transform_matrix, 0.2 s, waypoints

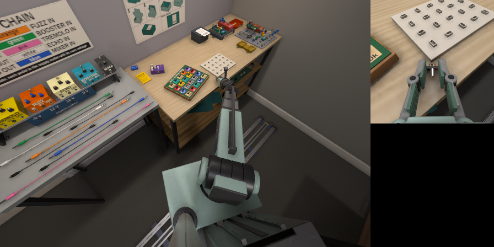R 752 -329 25, 87 -15 -47, -17 -99 1, 20. Base. Camera 18 152 790, 47 -13 -87, -27 -96 0
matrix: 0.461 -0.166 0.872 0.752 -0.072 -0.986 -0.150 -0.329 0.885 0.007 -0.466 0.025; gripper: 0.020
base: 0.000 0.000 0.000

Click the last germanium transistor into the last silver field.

matrix: 0.459 -0.168 0.872 0.752 -0.080 -0.986 -0.148 -0.324 0.885 -0.001 -0.466 0.058; gripper: 0.000
